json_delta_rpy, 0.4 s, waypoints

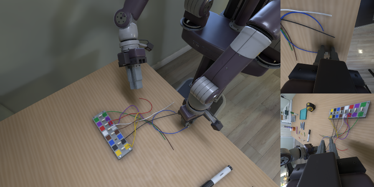R 571 -119 949, 45 61 -66, 21 -79 -58, 16. L 495 85 812, -1 0 -100, -92 40 1, 22. Camera 811 126 1423, -40 -37 -84, -67 74 -1

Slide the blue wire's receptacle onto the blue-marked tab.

{"right": {"position": {"x": -0.1, "y": 0.1, "z": 0.1}}, "left": {"position": {"x": -0.8, "y": -0.2, "z": -0.9}, "rotation": {"roll": -0.3, "pitch": -0.2, "yaw": 0.0}, "grip": 0.09}}
